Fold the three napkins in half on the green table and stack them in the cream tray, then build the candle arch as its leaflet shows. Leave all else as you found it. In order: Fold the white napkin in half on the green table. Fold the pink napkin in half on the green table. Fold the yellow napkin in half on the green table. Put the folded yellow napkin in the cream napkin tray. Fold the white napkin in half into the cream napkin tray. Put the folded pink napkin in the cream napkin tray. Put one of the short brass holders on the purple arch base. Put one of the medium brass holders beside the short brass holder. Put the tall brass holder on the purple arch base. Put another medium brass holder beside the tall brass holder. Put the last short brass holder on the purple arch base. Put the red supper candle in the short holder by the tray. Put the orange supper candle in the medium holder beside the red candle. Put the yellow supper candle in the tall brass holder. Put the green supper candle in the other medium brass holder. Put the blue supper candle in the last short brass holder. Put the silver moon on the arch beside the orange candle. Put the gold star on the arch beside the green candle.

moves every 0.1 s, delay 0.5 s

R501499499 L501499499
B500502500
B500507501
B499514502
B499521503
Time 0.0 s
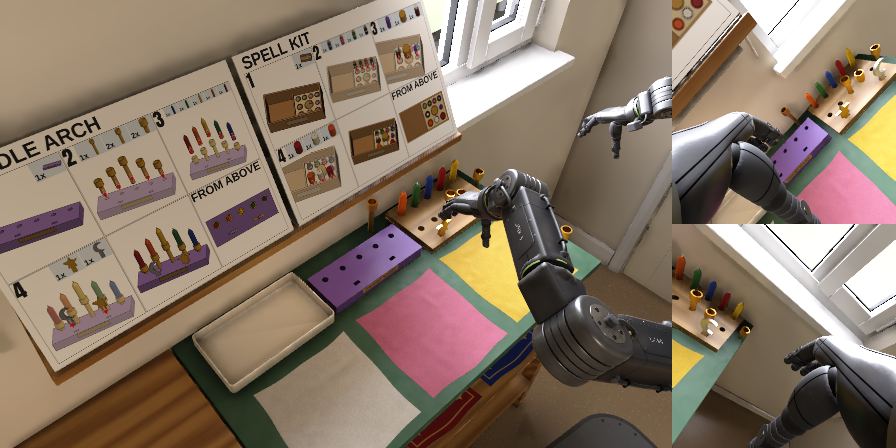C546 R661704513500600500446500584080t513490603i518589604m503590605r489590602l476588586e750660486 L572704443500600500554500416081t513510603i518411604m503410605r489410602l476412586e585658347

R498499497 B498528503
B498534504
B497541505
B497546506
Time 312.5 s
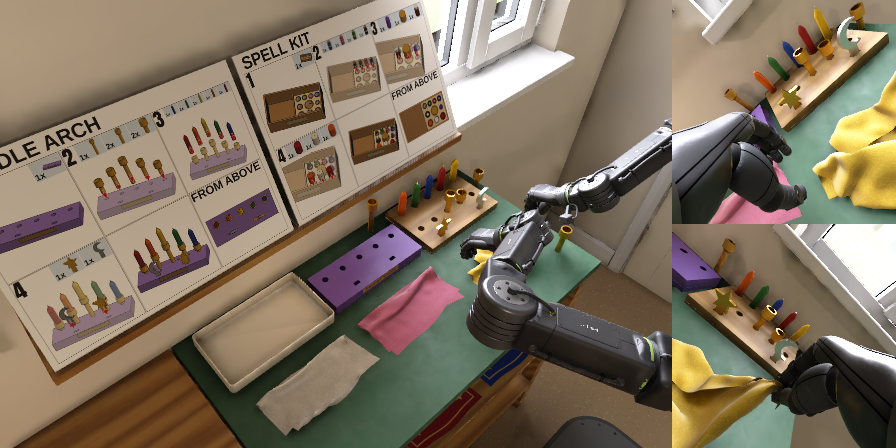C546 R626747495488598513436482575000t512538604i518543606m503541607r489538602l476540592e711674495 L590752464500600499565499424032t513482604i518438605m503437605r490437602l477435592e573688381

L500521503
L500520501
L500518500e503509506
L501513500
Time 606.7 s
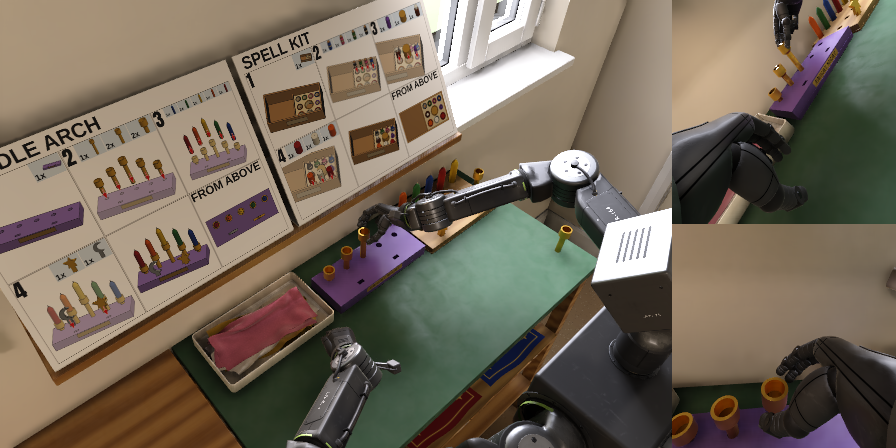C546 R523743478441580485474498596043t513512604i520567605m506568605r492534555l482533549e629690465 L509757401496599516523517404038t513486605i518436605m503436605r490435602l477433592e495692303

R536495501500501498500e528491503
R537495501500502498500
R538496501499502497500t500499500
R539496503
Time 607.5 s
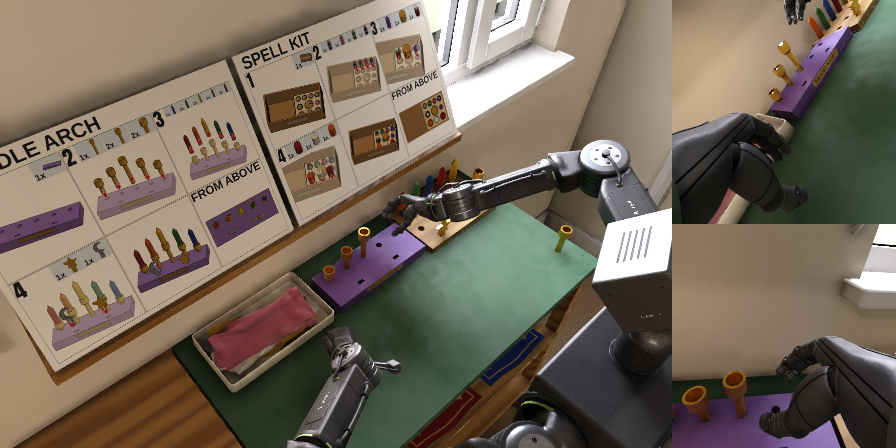C546 R539738479443581487475499597043t513512604i520567605m506568605r492534555l482533549e642685466 L509757401496599516523517404038t513486605i518436605m503436605r490435602l477433592e495692303

R545501506500502497500e539500493
R546501506501502497500e542501491
R547501506
R549501506500502497500
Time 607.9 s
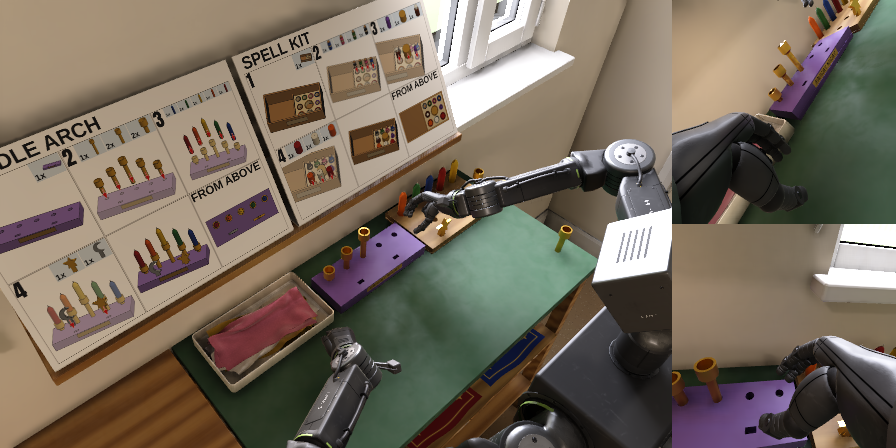C546 R552738480445582487477500597044t513511604i520567605m506568605r492534555l482533549e654685467 L509757401496599516523517404038t513486605i518436605m503436605r490435602l477433592e495692303

R550501506500502497500
R551501507500502497500
R551501507501502497500
R551501507501502497500
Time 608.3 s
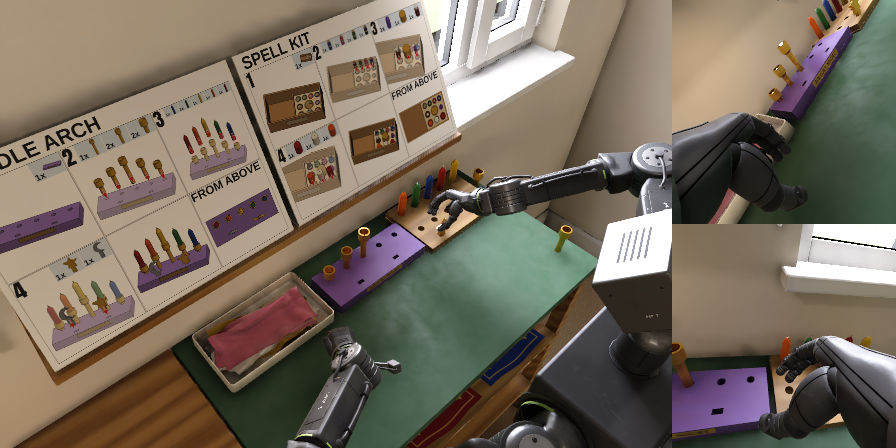C546 R567738483447584489479500598044t513511604i520567605m506568605r492534555l482533549e668686464 L509757401496599516523517404038t513486605i518436605m503436605r490435602l477433592e495692303

R551501506500503497500
R550502506500503497500
R550502505500502497500
R549503504500502497500
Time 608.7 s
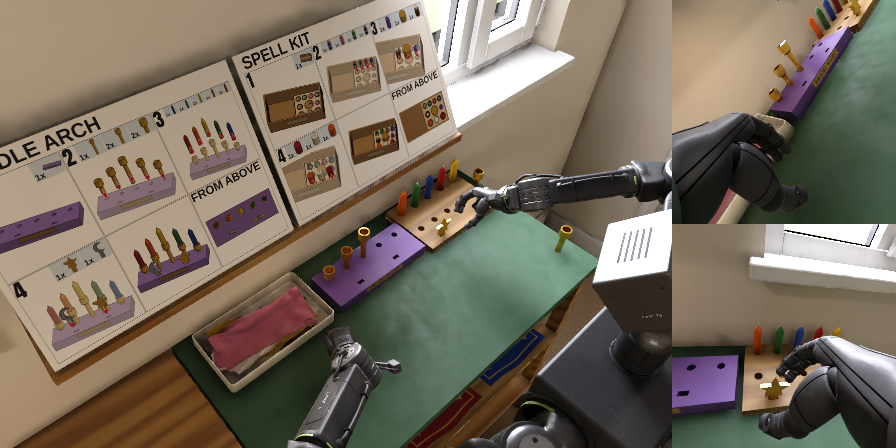C546 R586739486450586491482500598044t513511604i520567605m506568605r492534555l482533549e687690457 L509757401496599516523517404038t513486605i518436605m503436605r490435602l477433592e495692303

R549503503
R548503502500502498500
R547502502501502498500e526520464
R545502502501502497500e522519466
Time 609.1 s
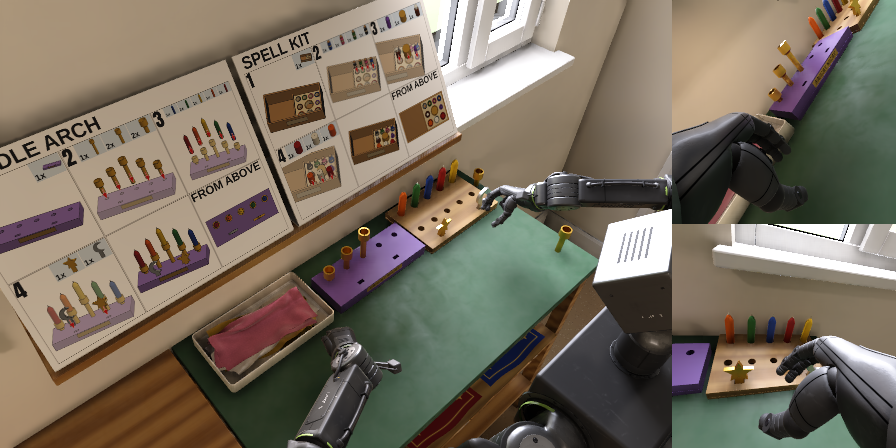C546 R601739488452587493485500599044t513511604i520567605m506568605r492534555l482533549e698695450 L509757401496599516523517404038t513486605i518436605m503436605r490435602l477433592e495692303

R544502502
R542503502500501497500
R541502502500501498500
R539502502500501498500
